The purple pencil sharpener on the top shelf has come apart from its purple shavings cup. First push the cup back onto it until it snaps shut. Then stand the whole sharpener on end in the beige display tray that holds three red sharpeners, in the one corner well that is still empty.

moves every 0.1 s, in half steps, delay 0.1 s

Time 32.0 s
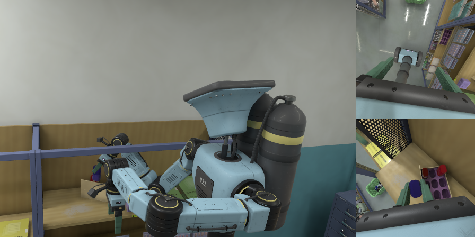C517 R414693636443582509516500599026e498700617 L461681511500600500464500593110e504629450

R564528552499502497500
R562538551500504496500
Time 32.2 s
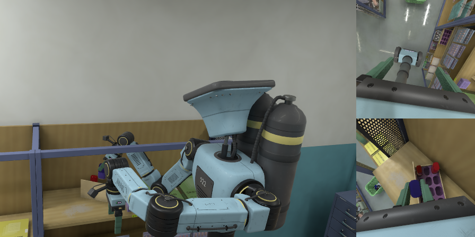C517 R421694642443582509515500599026e503702619 L461681512500600500464500593110e504629450

R557542548
R552544542499504497500
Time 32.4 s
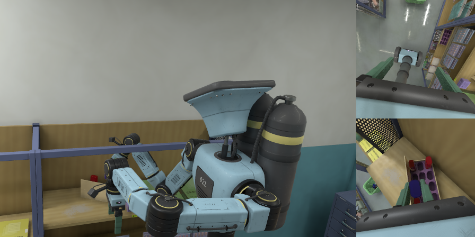C517 R428698647444583510516500599026e509704620 L461681511500600500464500593110e504629450

R548546540499504497500
R547546539
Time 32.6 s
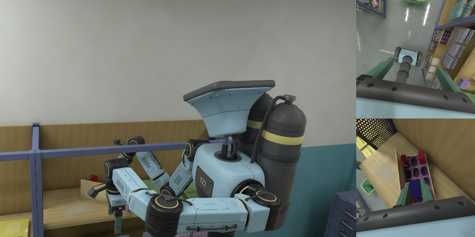C517 R434703652445583510517500598026e514706620 L461681512500600500464500593110e504629450

R544546535499502497500
R528528523
